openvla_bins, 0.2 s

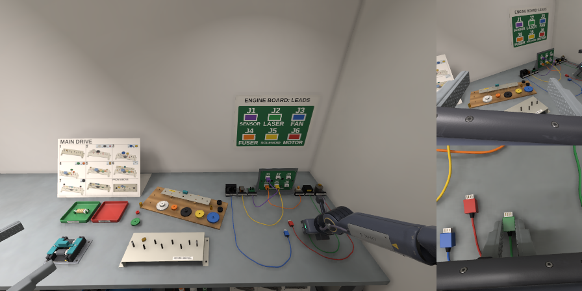R 370 349 741, -2 53 85, 100 -1 3, 16. L -333 180 314, 50 -36 79, 85 39 -36, 110. Base. Camera 682, 0 -87 -49

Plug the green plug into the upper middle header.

128 116 125 128 128 128 0 128 128 128 128 128 128 255 128 128 128
